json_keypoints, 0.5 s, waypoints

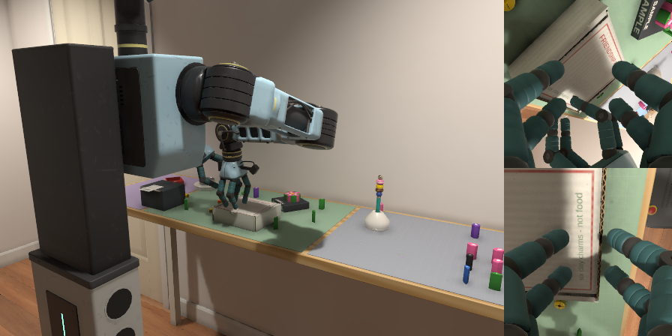R 401 1 883, 8 0 -100, -100 0 -8, 30, tips 19 -23 131, 19 23 131, -19 23 131, -19 -23 131. L 459 100 925, 27 -58 -77, 72 -40 56, 38, tips 19 27 131, 19 -27 131, -19 -28 131, -19 27 131. Base. Camera -497 -674 1245, 81 55 -22, 56 -83 -1
{"right": {"points": [391.5, 0.6, 1002.2, 425.3, 0.5, 884.4, 376.0, 0.6, 880.6], "thumb": [18.6, -22.7, 131.2], "index": [18.6, 23.0, 131.1], "middle": [-18.6, 22.9, 131.2], "ring": [-18.6, -22.7, 131.2]}, "left": {"points": [426.0, 169.6, 1017.4, 479.5, 88.8, 941.0, 437.8, 112.1, 908.9], "thumb": [18.6, 26.9, 131.3], "index": [18.6, -26.9, 131.3], "middle": [-18.6, -27.7, 131.1], "ring": [-18.6, 27.4, 131.3]}, "base": [0.0, 0.0, 0.000]}

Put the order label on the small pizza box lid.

{"right": {"points": [399.8, 0.9, 1045.6, 416.9, 0.9, 925.8, 385.2, 1.0, 925.5], "thumb": [18.6, -13.8, 129.5], "index": [18.6, 11.0, 128.6], "middle": [-18.6, 10.9, 128.7], "ring": [-18.6, -10.7, 128.6]}, "left": {"points": [425.9, 169.5, 1017.5, 479.4, 88.8, 941.0, 437.7, 112.0, 908.9], "thumb": [18.6, 26.6, 131.2], "index": [18.6, -26.5, 131.3], "middle": [-18.6, -27.9, 131.0], "ring": [-18.6, 27.2, 131.4]}}
